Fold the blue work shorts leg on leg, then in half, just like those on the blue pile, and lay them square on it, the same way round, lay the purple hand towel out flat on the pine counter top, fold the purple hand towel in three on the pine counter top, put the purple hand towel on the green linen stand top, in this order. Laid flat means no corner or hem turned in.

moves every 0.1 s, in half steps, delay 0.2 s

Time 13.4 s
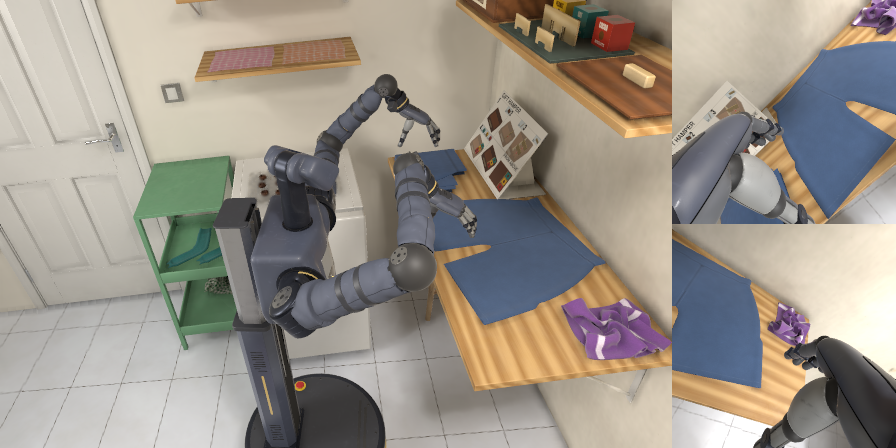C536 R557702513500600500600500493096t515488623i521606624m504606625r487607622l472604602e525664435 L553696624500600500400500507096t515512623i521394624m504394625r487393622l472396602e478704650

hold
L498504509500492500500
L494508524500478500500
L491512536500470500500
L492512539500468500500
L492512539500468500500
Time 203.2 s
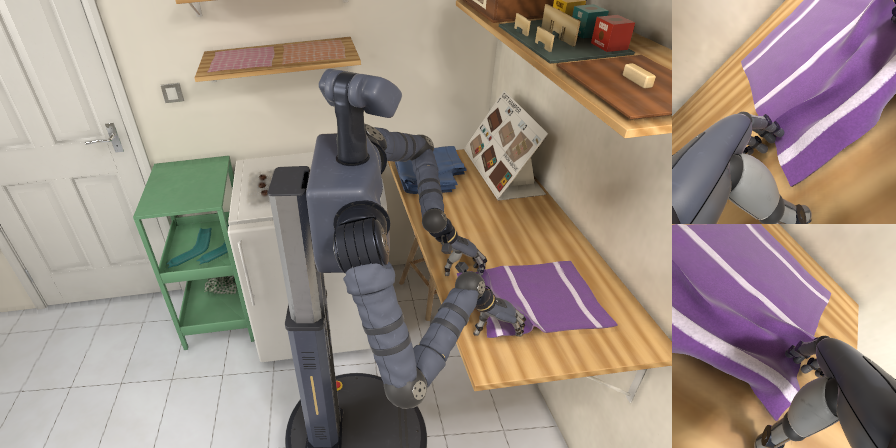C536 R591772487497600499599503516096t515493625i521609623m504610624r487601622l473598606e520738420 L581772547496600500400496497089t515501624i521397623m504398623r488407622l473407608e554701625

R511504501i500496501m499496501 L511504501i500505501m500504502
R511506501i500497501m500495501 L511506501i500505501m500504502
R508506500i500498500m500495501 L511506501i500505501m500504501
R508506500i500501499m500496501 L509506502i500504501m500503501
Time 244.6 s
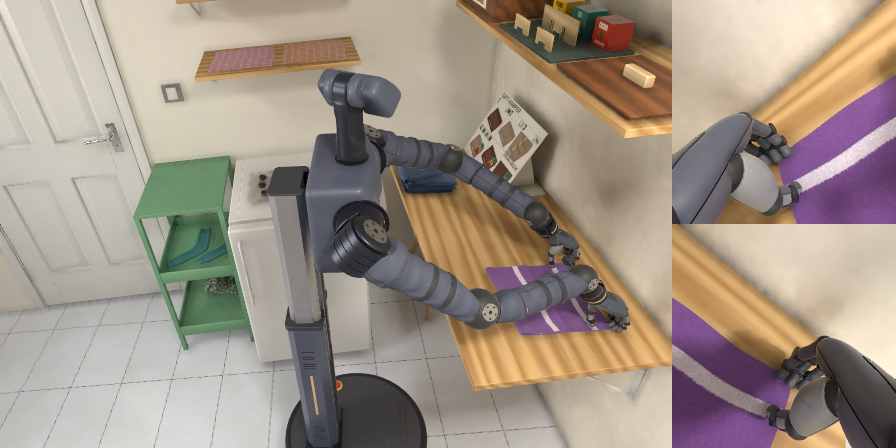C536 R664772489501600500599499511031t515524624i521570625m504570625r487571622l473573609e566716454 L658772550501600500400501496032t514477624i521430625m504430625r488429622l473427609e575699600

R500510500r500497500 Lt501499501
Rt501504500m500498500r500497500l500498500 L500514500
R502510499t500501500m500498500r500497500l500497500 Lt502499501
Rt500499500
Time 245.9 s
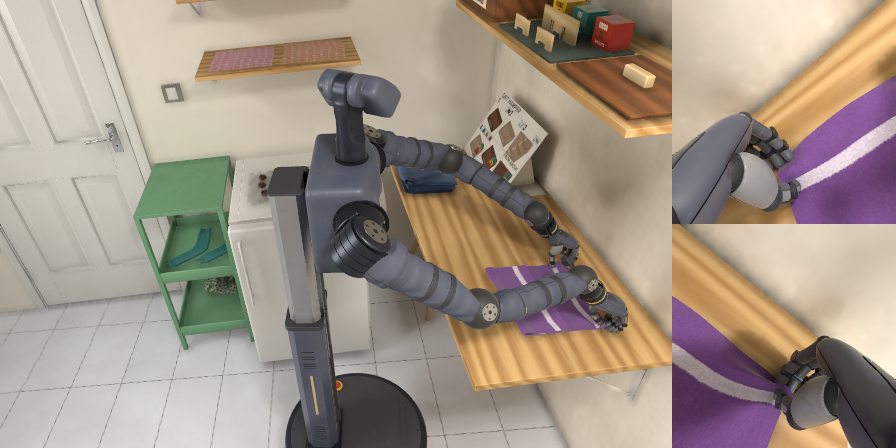C536 R664772489501600501599499511000t516544620i520559623m504558623r487560622l472562609e566716454 L658772550501600500400501496022t514475625i521438626m504438626r488438622l472435609e575699600

Ri499483494m501493498 L501514502i500507499m500506499r500505500l500505500
Rt503524487i499482493m501493497r500497500l500497500 Li500508499m500506500r500505500l500505500
Rm501493497 Li500507499m500505500r500505500l500505500
Ri500481493m500493497 Li500506498m500505500r500506500l500505500
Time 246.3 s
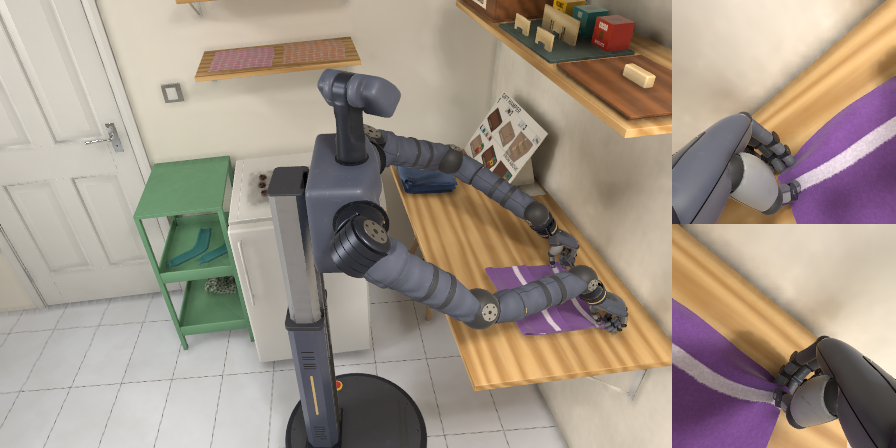C536 R664772489501600501599499511000t517544620i520559624m504557623r487557622l472559609e566716454 L658772550502600500400502496015t514475624i521445626m504445625r488444622l472442609e575699600

Li500504499m500505500r500506500l500506500
Rt503525487m500492497r500499500l500499500 Lt502484497i499506498m500502499
L501514502t503470490i499513494m501505496
R500512500t503526486i498481492r500498500l500499500 Lt505461484i498519490m501508495
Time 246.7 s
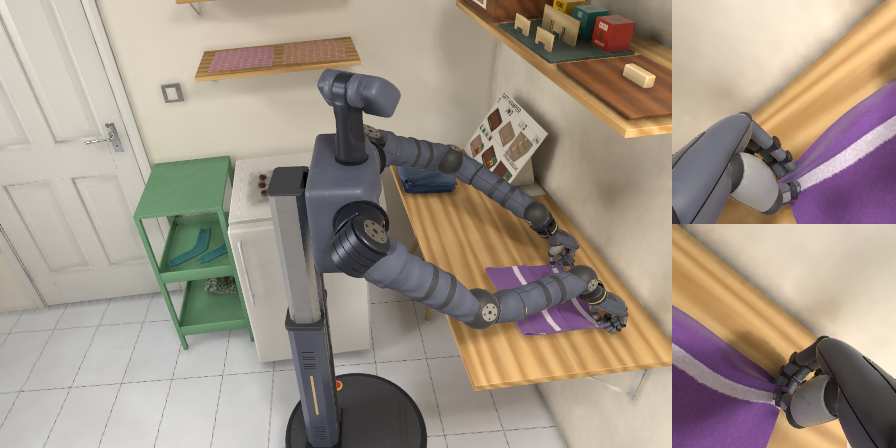C536 R664772489501600501599498511000t517544621i521558625m504556623r487555622l472556609e566716454 L658772550501600500400501496007t514475624i521453624m504452625r488451622l472448610e575699600

Ri498480492m501492497l500499500
R501514498t503526486 Lm500508496
R501514496 Lt505464483m500510495
Rt504527486i501479492r500499500l501499500
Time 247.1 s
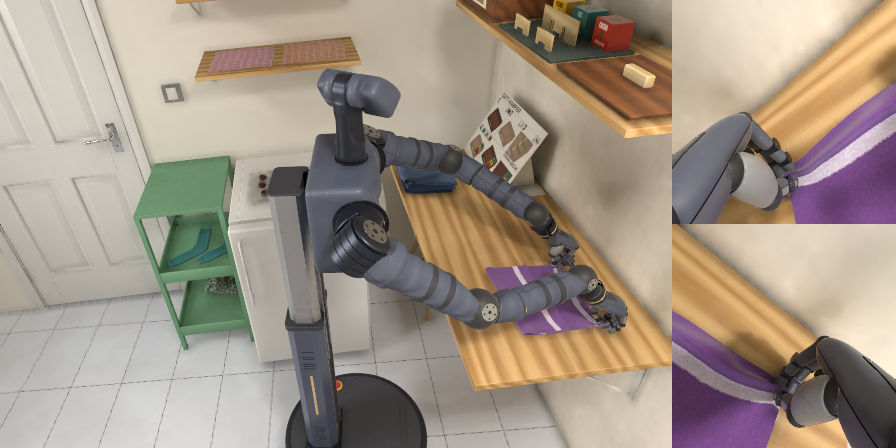C536 R664772489501600501599499511000t516544621i519559625m504555624r487553622l472555609e566716454 L658772550501600500400501496000t514468624i520453625m505453624r488453622l472451609e575699600

Rt504527485 Lt505463483
Rt503528485i500479491m500492496l500499500
Rm500491496r500499500l500499500
Rl500499500
